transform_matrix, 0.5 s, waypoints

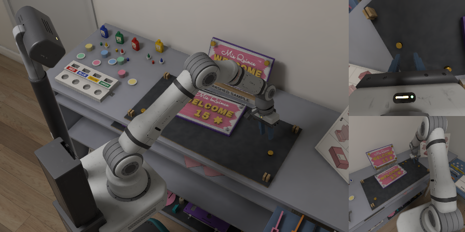R 651 -153 91, -1 -22 -97, 2 97 -22, 36. Base. Camera -318 -828 1487, 40 54 -74, 77 -63 -5
matrix: -1.000 0.024 -0.012 0.651 0.026 0.975 -0.222 -0.153 0.007 -0.222 -0.975 0.091; gripper: 0.036
base: 0.000 0.000 0.000

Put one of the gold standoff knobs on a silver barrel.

matrix: -0.728 -0.685 0.015 0.639 -0.685 0.728 -0.016 -0.195 0.000 -0.022 -1.000 0.071
